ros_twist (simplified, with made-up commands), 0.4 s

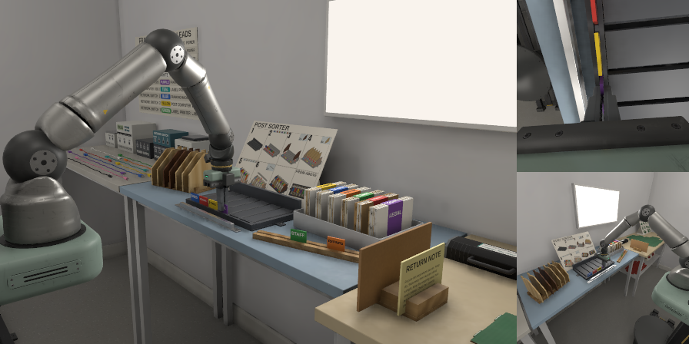R 588 158 838, 0 0 -100, 100 3 0, 3. Base. Camera -142 -975 1238, 60 77 -21, 79 -61 0

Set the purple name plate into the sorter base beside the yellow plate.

twist: {linear: {x: 0.000, y: 0.000, z: -0.005}, angular: {x: 0.00, y: 0.00, z: 0.02}}
gripper: {position: 0.026}
cmd_vel: {linear: {x: 0.000, y: 0.000}, angular: {z: 0.000}}
